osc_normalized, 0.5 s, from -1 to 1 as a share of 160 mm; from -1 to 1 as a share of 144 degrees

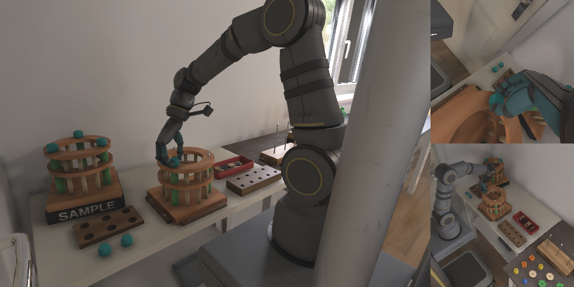R 414 100 170, 2 -21 -98, -10 97 -21, 20, tips 13 22 104, 20 53 105, 5 55 106. Base. Camera -122 392 442, 73 -60 -34, -62 -78 3

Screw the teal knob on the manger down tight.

[0.002, -0.004, 0.001, -0.003, 0.001, -0.412, 0.89, 0.000, 0.000, 0.000, 0.000, 0.000, 0.000, 0.000, 0.000, 0.000, 0.000, 0.000, 0.000]
